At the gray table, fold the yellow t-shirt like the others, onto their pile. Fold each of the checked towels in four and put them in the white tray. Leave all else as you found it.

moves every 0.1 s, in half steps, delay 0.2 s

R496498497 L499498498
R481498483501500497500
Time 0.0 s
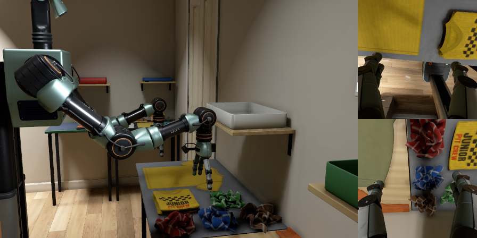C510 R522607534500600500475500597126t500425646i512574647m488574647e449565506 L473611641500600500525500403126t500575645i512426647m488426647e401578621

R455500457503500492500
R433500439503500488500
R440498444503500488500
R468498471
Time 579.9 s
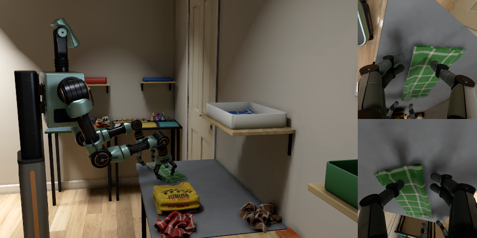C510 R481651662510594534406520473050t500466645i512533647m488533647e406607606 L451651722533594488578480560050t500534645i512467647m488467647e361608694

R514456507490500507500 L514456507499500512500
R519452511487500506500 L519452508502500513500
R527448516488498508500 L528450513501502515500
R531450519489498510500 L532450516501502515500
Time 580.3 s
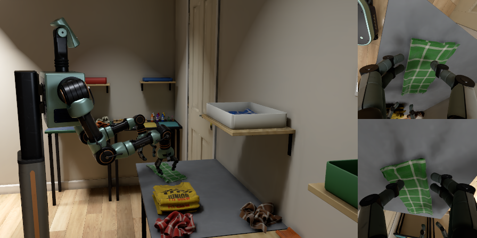C510 R484643663506596529405514471050t500466645i512533647m488533647e410605609 L453643723527595487579486560050t500534645i512467647m488467647e366606696

R523470511492500506500 L523468511501500511500
R508488503
hold
hold
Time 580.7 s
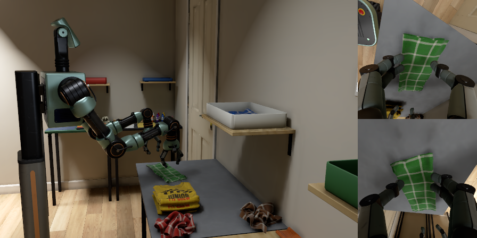C510 R489636666500597522405507470050t500466645i512533647m488533647e421599615 L459636726518598488580493559050t500534645i512467647m488467647e378599700

R497498499500500500500
hold
L502500499
R497498499 L502500499
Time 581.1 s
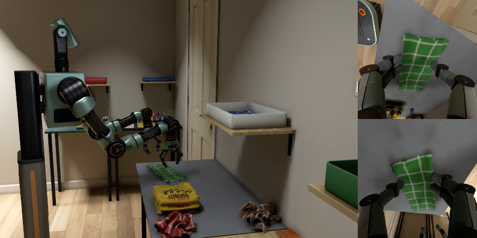C510 R489635666501597522405507470050t500466645i512533647m488533647e421598615 L458635725518598488580492559050t500534645i512467647m488467647e378599700

hold
L497498499
hold
hold
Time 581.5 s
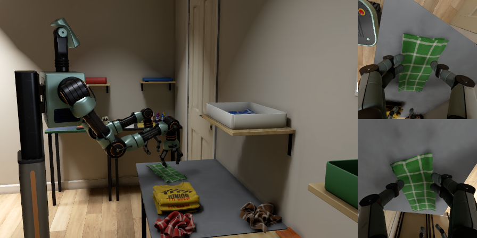C510 R489636666501597522405507470050t500466645i512533647m488533647e421598615 L459636725518598488580492559050t500534645i512467647m488467647e378599700

R516492525498498501500 L532492494501502502500
R535484554494496501500 L568484485503504505500
R546478569492496502500 L589478482503506507500
R545482567492498502500 L587480483502506508500
R540480561493498499500 L579478485503504505500
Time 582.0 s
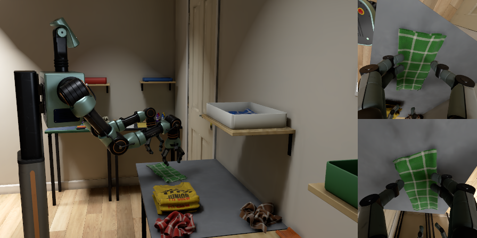C510 R492634671500598520405506469050t500466645i512533647m488533647e425594619 L465634724517598488581493558050t500534645i512467647m488467647e384594700

R532482553495498498500 L566480486504502503500
R523484540497498499500 L549484488504502503500
L525490492501502502500
R501496502
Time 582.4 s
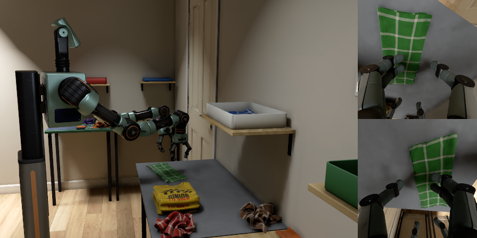C510 R501631684499599515406504467050t500466645i512533647m488533647e437578628 L482631721511599489583497555050t500534645i512467647m488467647e399578702

hold
hold
hold
hold
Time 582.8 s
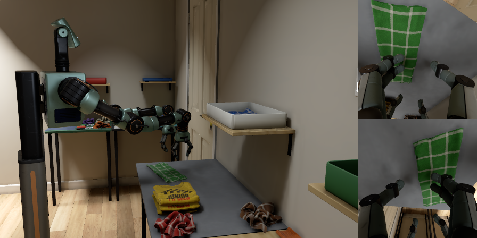C510 R503630687499599514406503466050t500466645i512533647m488533647e440573630 L486630720510599490584497554050t500534645i512467647m488467647e403572704

L495496498
L493494499
hold
hold
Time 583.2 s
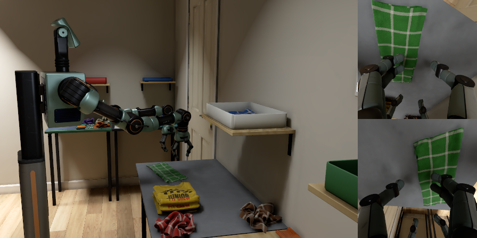C510 R503630687499599514406504466050t500466645i512533647m488533647e440573630 L485630720510599490584497555050t500534645i512467647m488467647e403573703

hold
hold
L497498499 B500504497
B500512491
B499522483
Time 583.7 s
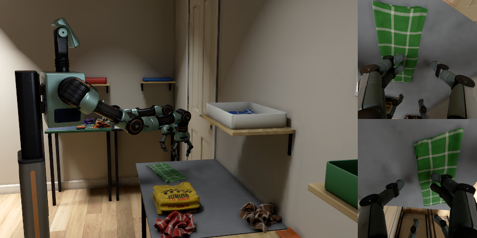C510 R503630687499599514406504466050t500466645i512533647m488533647e440573630 L485630720510599490584497554050t500534645i512467647m488467647e402573703

B499532476
B499541470
B499549464
B499555459
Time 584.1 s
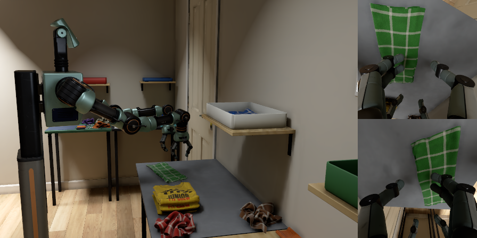C510 R501630686499599515404504471050t500466645i512533647m488533647e436573633 L486630721509599489587497550050t500534645i512467647m488467647e402573708

B500562453
B500566450
B500570447
B500572445
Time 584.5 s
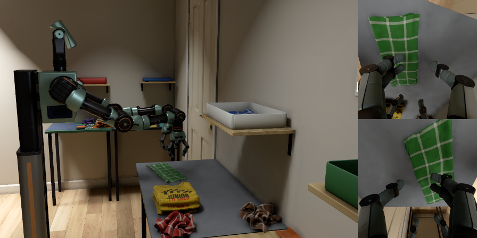C510 R497630688501599515401504483050t500466645i512533647m488533647e426573642 L485630725508599488592497539050t500534645i512467647m488467647e401573721

B501572445
B501573445
B500570447
B500566450
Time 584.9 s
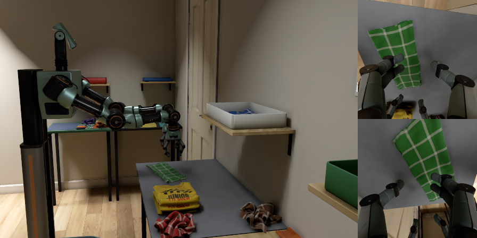C510 R491630691504599514400504499050t500466645i512533647m488533647e415573656 L486630729506599487597497524050t500534645i512467647m488467647e402573738

B500563452
B500558456
B499550462
B499542468
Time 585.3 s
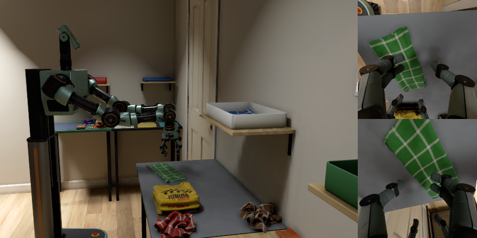C510 R487630694506599513401504514050t500466645i512533647m488533647e406573671 L487630732504599486600497509050t500534645i512467647m488467647e406573754

B499533474
B499524481
B500515489
B500507494
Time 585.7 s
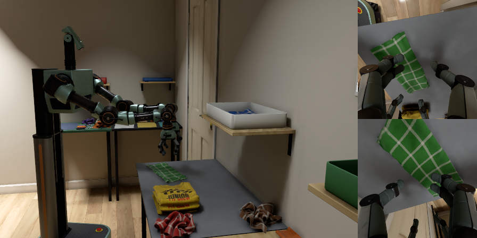C510 R485630697507599513403504522050t500466645i512533647m488533647e401573682 L488630735503599486600497501050t500534645i512467647m488467647e409573764

B500507494
B499515487
B499527476
B498538467
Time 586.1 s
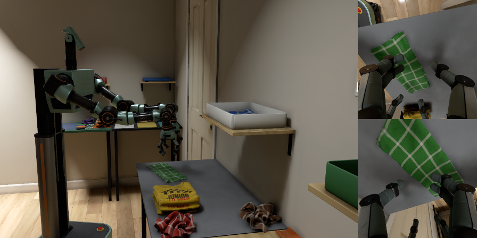C510 R484630696507599513403504525050t500466645i512533647m488533647e400573684 L489630734502599486600497498050t500534645i512467647m488467647e410573766

B498549459
B498557452
B499563446
B500566443
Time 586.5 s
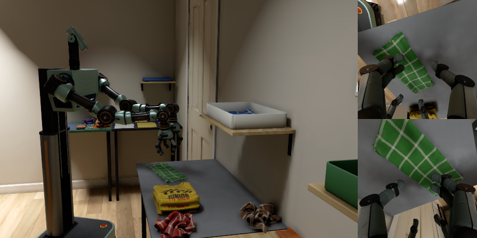C510 R481630697508599512406504534050t500466645i512533647m488533647e397573692 L489630734501599486599497488050t500534645i512467647m488467647e414573773

B500569440
B500570439
B499569439
B499566442
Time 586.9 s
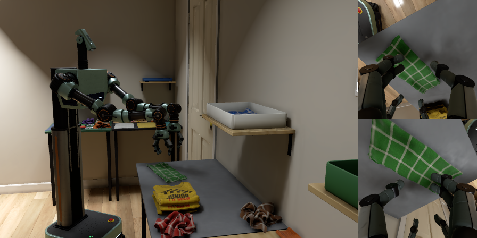C510 R476630698510599511413504550050t500466645i512533647m488533647e393573707 L490630734499599486596497472050t500534645i512467647m488467647e423573784

B499561446
B500557450
B499549457
B499539466
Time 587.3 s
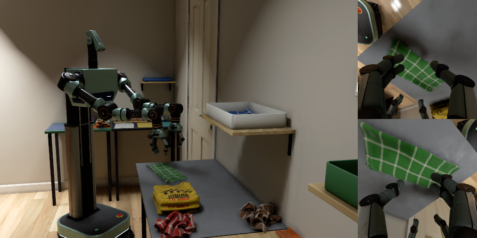C510 R472630701512599509423504563050t500466645i512533647m488533647e391573723 L491630733496599486590497456050t500534645i512467647m488467647e433573794

R496498500 B499529474
B499519483
B499509492
B501507493
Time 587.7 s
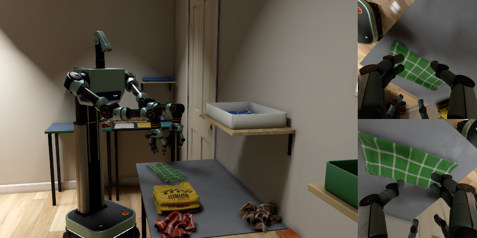C510 R470630702512599507429504570050t500466645i512533647m488533647e391573733 L493630732495599486585497448050t500534645i512467647m488467647e441573799

B504516483
B506531469
B509544457
B511554447
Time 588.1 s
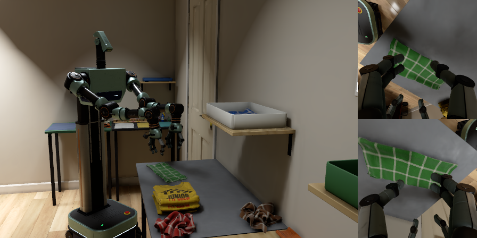C510 R468630700513599507432504573050t500466645i512533647m488533647e391573736 L492630729495599487583497445050t500534645i512467647m488467647e443573800

B513559441
B514563436
B515564435
B515562437
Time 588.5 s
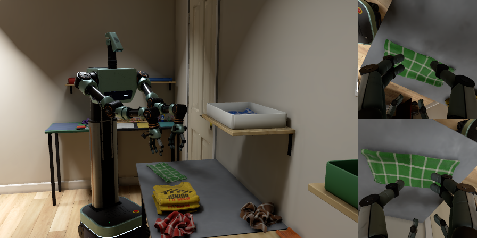C510 R467630699514599505444504583050t500466645i512533647m488533647e396573744 L495630724492599488574497432050t500534645i512467647m488467647e456573800

B514560439
B512553446
B509543456
B507532467
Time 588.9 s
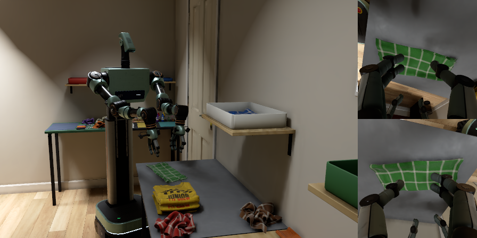C510 R464630695514599502460504592050t500466645i512533647m488533647e402573753 L497630715490599489560497420050t500534645i512467647m488467647e472573796

B504518480
hold
hold
hold
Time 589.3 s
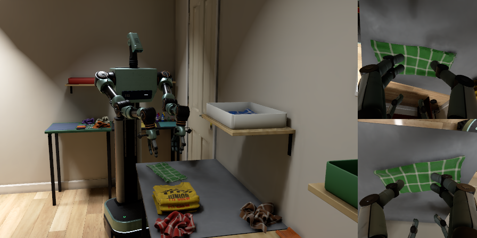C510 R463630693514599501468504595050t500466645i512533647m488533647e407573757 L497630710489599490553497415050t500534645i512467647m488467647e481573793

hold
hold
hold
hold
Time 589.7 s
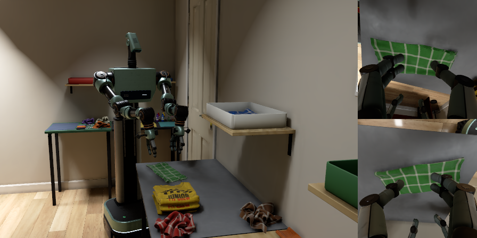C510 R462630693515599501468504595050t500466645i512533647m488533647e406573757 L496630710490599490553497415050t500534645i512467647m488467647e480573793

hold
hold
B505499501
B516498503
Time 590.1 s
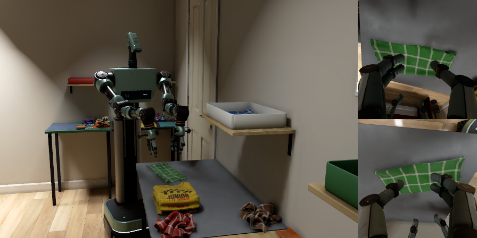C510 R462630693514599501468504595050t500466645i512533647m488533647e406573757 L496630710490599490553497415050t500534645i512467647m488467647e481573793

B526498505
B529498506
B520498504
hold
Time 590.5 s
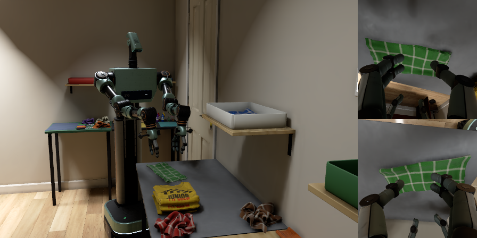C510 R466630688515599501467504594050t500466645i512533647m488533647e409573752 L500629705490599490554497416050t500534645i512467647m488467647e483572788

hold
hold
hold
hold
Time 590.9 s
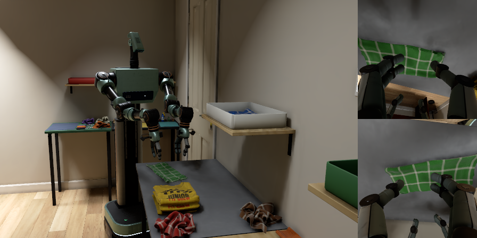C510 R468630684515599501466504594050t500466645i512533647m488533647e412574747 L502630702490599490554497416050t500534645i512467647m488467647e485574784

hold
hold
hold
hold
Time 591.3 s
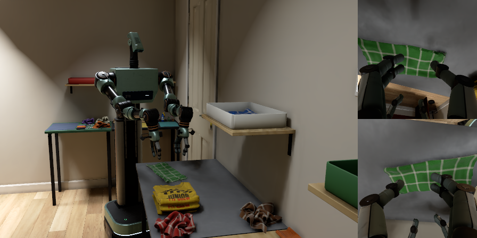C510 R469631684514599502466503594050t500466645i512533647m488533647e411573747 L502630701490599490554498416050t500534645i512467647m488467647e485573785

hold
R501516515501500502500 L483516506502500499500
R503534525504498503500 L469536506
R503544530504498503500 L462546509504500500500
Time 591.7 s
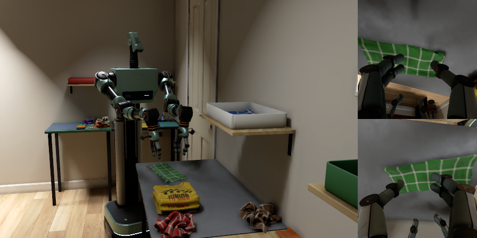C510 R468630685514599501466504594050t500466645i512533647m488533647e412573747 L502630702490599490555497416050t500534645i512467647m488467647e485573785

R501544530502498504500 L462544509
R501546530501498502500 L468544511
R501548530501498502500 L469550515502500499500
R500550529 L471550514
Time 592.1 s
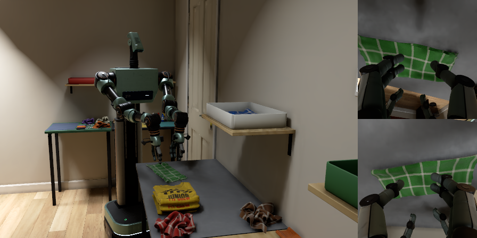C510 R469640690512599504465501594050t500466645i512533647m488533647e412576750 L494640703490599492555499416050t500534645i512467647m488467647e481575785

R499552527 L476550514
R499552525 L481554516
R497548521 L484548514
R498530514 L489530510
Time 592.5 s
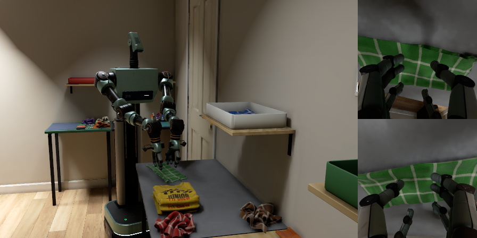C510 R470651695511599504464500593050t500466645i512533647m488533647e412579753 L489651706490599493554500416050t500534645i512467647m488467647e478577786

hold
R499496503
R497496504
hold
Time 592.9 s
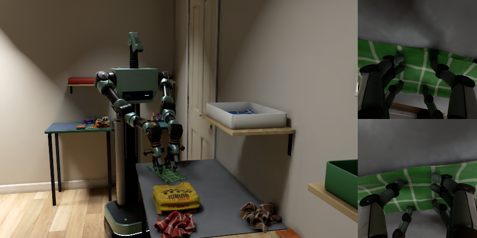C510 R470657697511599504464500593050t500466645i512533647m488533647e412580754 L488657707490599493554500416050t500534645i512467647m488467647e478578787

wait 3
R499498503 L500498504
R499502503 L498502505
R499504503 L497504504
R499504503 L497506504
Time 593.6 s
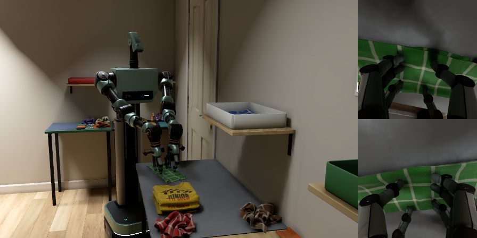C510 R470657698511599504464500593050t500466645i512533647m488533647e412580754 L488657707490599493554500416050t500534645i512467647m488467647e478578787

L499506503
L499506503i500499501
hold
Ri500500501
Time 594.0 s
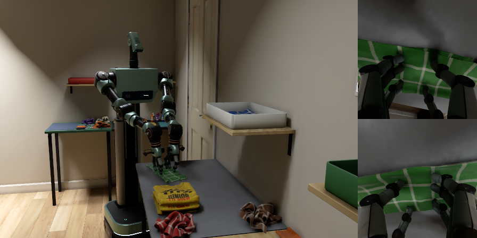C510 R470657698511599504464500593050t500466645i512533646m488533647e412579753 L487657707490599493554500416050t500534645i512468646m488467647e479576786

hold
L500506504498500501500
Li500498502
hold
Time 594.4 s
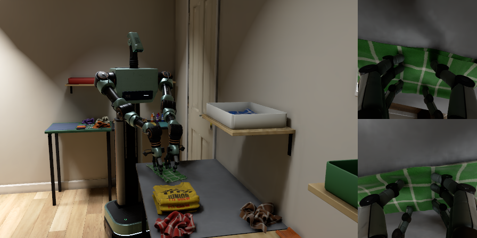C510 R470657698511599504464500593050t500466645i512533646m488533647e412578753 L487657707490599494554500416050t500534645i512467646m488467647e479575785

hold
Rt500505500i500495500m500495500 Lt500495500i500504501m500505500
R499506503 Li500505500
Rt500505500m500495500 Lt500495500m500505500
Rt500505500i500496501m500495500 L499506503t500495500i500505500m500505500
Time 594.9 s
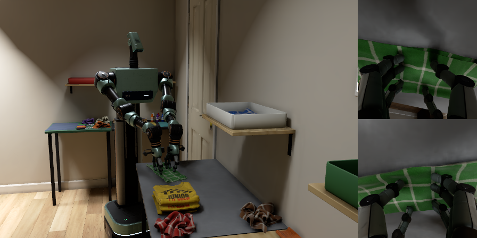C510 R470657698511599504464500593049t500467645i512533646m488532647e412578753 L487657707490599494554500416048t500533646i512468646m488468647e479576785

R498504501t500505500i500496501m500495500 Lt500495500m500505500
Rt500505500m500495500 Lt500495500i500499501m500505500
Rt500505500i500495500m500495500 L499508503t500495500m500505500
Rt500505500i500495500m500495500 Lt500495500m500505500
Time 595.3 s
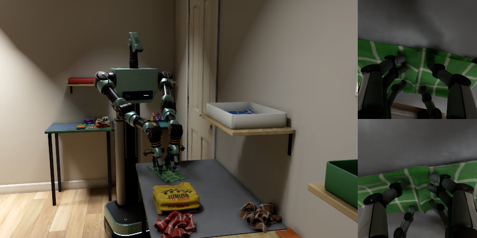C510 R470657698511599504464500593038t500473645i512530646m488526647e413578753 L487657707490599494554500416037t500527646i512470646m488474647e479576785

Rt500505500i500495500m500495500 L499506503t500495500m500505500
R498506501t500505500i500495500m500495500 Lt500495500m500505500
Rt500505500m500495500 Lt500495500m500505500
Rt500505500i500496501m500495500 Lt500495500m500505500
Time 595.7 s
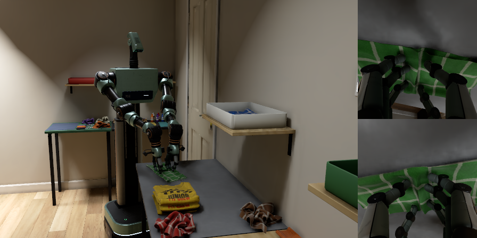C510 R470657698511599504464500593027t500479645i512527646m488520647e412578753 L487657707490599493554500416029t500521646i512470646m488480647e479576785

Rt500505500i500496501m500495500 L499508503t500495500m500505500
Rt500505500i500496501m500495500 Lt500495500m500505500
Rt500505500i500495500m500494500 Lt500495500m500505500
Rt500505500i500495500m500494500 L499506503t500495500m500506500
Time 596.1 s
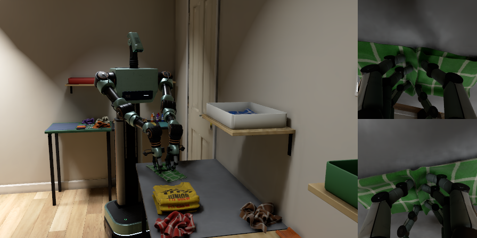C510 R470657698511599504464500593017t500485645i512524646m488514647e413578753 L487657707490599493554500416020t500515646i512470646m488485647e479575785

Rt500505500i500495500m500494500 Lt500495500m500506500
Rt500505500m500494500 Lt500495500m500506500
Rt500506499i500496500m500493499 L500508504t500494499m500507499
Rt500506499i500495500m500492499 Lt500494500m500505499
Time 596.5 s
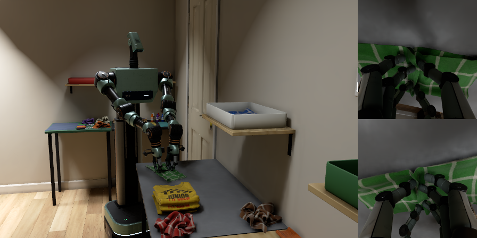C510 R470657698511599504464500593007t500490646i512520646m488509647e413578753 L487657707490599493554500416012t500509646i512470646m488490647e479576785

R496504502t500501499 Lt500495498i500503500m500507497
R496506502i500496500m500497498 Lt500486492i500511498m500515493
Ri500495500m500497498 L500508504t500477486i500519495m500522489
Lt500476485i500519495m500524488
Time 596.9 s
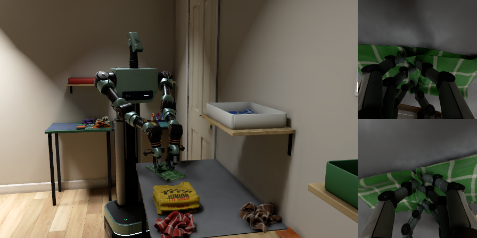C510 R470657698512599504464500593002t500492646i512517646m488506649e412578753 L487657707489599493554500416007t500505646i512471646m488491648e479576785

Rt500501500i500496501 Li500513496
Rt500505498i500498499m500494497 Lt500477486m500525488
Rt500514493i500491496m500487494 Li500506498
Rt500523487i500484493m500480490
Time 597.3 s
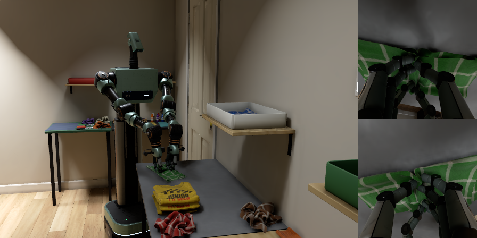C510 R470657698511599504464500593002t500491646i512514647m488506648e413578753 L487657707489599493554500416000t500502644i512486643m488491648e479576786

R496506502t500525485i500483492m500477488 L500508504m500526488
Ri500485494
R495506503
Ri500487494
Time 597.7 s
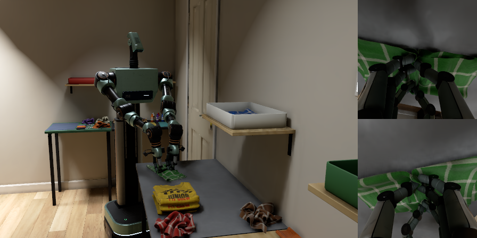C510 R470657698512599504464501593000t500493645i512509644m488506647e413578753 L487657706489599493554500416000t500502645i512486643m488491648e479576786

hold
R495508503 L501506506
hold
L501508506
R495506503
hold
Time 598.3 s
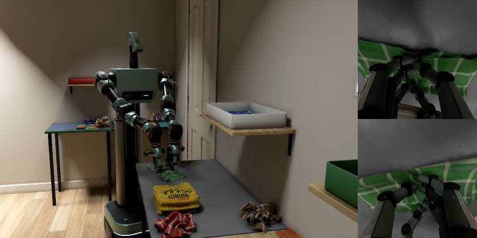C510 R470657698512599504464501593000t500494645i512508644m488506647e413578753 L487657706489599492554499416000t500502645i512486643m488491648e479576786

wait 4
R495508503
hold
R495506503
hold
hold
L501510506
hold
hold
R496492500 L502494504502500499500
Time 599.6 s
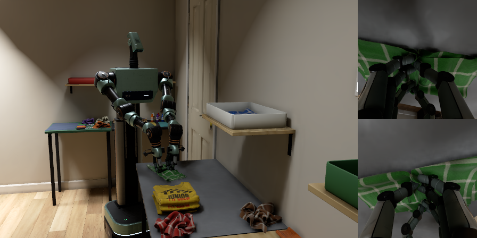C510 R470657698512599504464501593000t500494645i512508644m488506647e413578753 L487657706489599492554499416000t500502644i512486643m488491648e479576786

R496478497503500501500 L503480501504500498500
R498466496 L504468498i500506498
R498458496 L504460498t500477486
R499458498 L503460501i500506498m500527487
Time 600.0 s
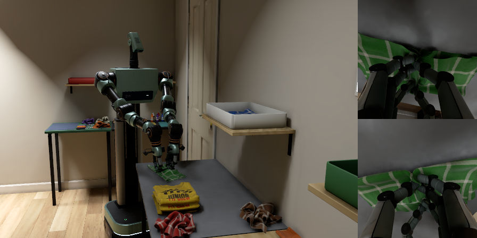C510 R470655697512599505464500593000t500494645i512508644m488506648e412579753 L487655706490599494554501416000t500501644i512487643m488491648e479576785

R500460496 L504460500
R501462493 L505462497
R502462490 L506462493t500477485m500528487
R502462490 L506464493
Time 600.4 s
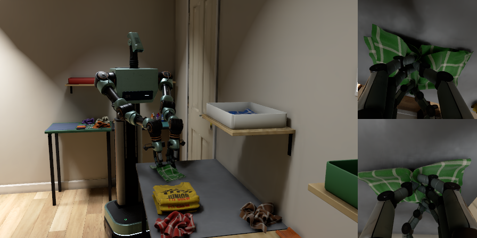C510 R471647696512599505464500593000t500494645i512508644m488506648e413579754 L488647704490599494554500416000t500500645i512487643m488490648e478576786

R504462489 L506464493
R500474496 L504476498i500507498m500528486
hold
hold
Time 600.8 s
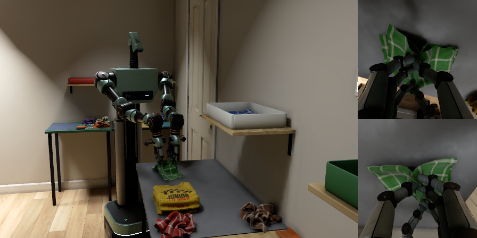C510 R472641694512599505464499593000t500494645i512508644m488506648e414576752 L489641702490599494554500416000t500500645i512487643m488491649e479574784

hold
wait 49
R504476494 L503474496
R508454489 L506454488498500501500
R512442488499500498500 L506442484
